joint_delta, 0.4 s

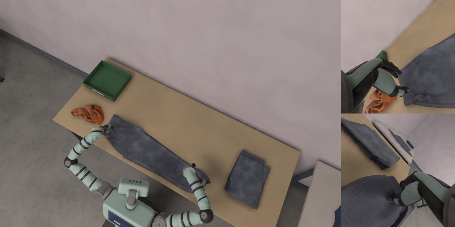R joints 143 83 -111 115 -152 150 -102, 501 -349 943, 1 -9 -100, -1 -100 9, 2, tips 13 26 105, 18 41 105, 2 41 107. L joints 2 103 47 104 120 -99 63, 509 446 1001, 0 0 -100, -99 -17 0, 36, tips 13 -15 105, 17 -64 105, 3 -64 105. Torso joints 92. Base. Camera 102 -274 2741, 39 20 -90, 48 -88 2

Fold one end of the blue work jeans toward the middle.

R635397386467576501512498t503533485i496479488m502487493 L501500502500501498501499t500500500m500499500 B500500500
